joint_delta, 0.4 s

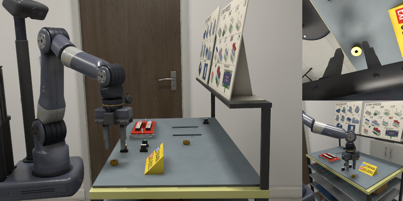R joints 48 19 87 1 74 -118, 332 -299 65, 0 1 -100, 94 -34 0, 40. Torso joints 363. Base. Camera 351 -1225 342, 11 98 -15, 99 -11 -4

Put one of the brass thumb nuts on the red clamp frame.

R528534494496473482500
